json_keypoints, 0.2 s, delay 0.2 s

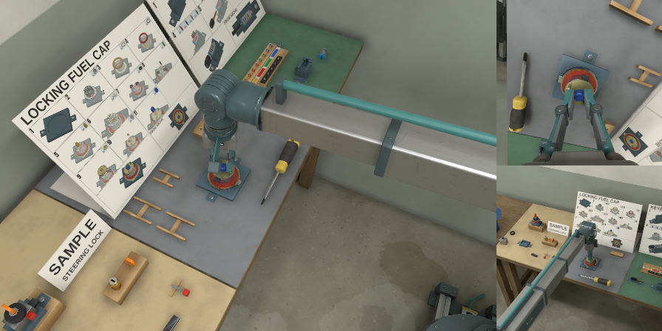R 792 -394 60, 1 -1 -100, 100 -8 1, 17. Base. Camera 748 157 828, -2 -58 -81, -100 2 1
{"arm": {"points": [791.4, -393.5, 180.0, 773.7, -392.8, 59.9, 810.4, -395.9, 60.1]}, "base": [0.0, 0.0, 0.000]}

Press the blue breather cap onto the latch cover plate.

{"arm": {"points": [791.5, -393.5, 183.0, 777.4, -393.1, 62.9, 806.6, -395.6, 63.0]}}
